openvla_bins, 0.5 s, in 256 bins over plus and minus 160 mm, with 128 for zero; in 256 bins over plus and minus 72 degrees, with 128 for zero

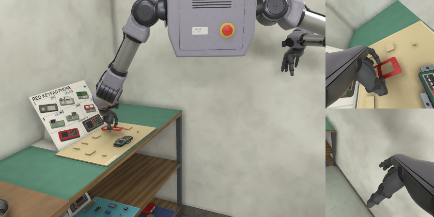R 638 -188 1569, 2 95 30, 6 -30 95, 96, tips 15 -12 123, 26 105 124, 5 106 125, -16 106 122, -40 102 103. L -278 112 1705, 5 97 22, -13 22 -97, 28, tips 15 -17 108, 23 -75 110, 5 -45 65, -12 -42 58, -27 -39 53. Base. Camera 648, -2 -95 -30

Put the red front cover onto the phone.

128 128 128 128 128 128 255 128 128 128 128 128 128 128 128 128 128 128 128 128 128 128 154 139 89 134 200 151 34 128 128 128 128 128 128 128 128 128 128 128 128 128 128 128 128 128 128
